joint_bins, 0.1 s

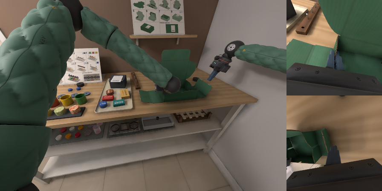R joints 104 51 -96 85 -67 86 -166, 866 -327 943, -2 30 -95, 34 -89 -29, 0. L joints 125 17 -127 119 57 -80 128, 759 18 887, 77 28 -57, 34 -94 0, 3. Torso joints 460. Base. Camera 148 14 1237, 81 17 -57, 20 -98 0

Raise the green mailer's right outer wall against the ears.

122 128 127 127 136 124 124 0 128 128 128 128 128 128 128 10 127 128 128 128
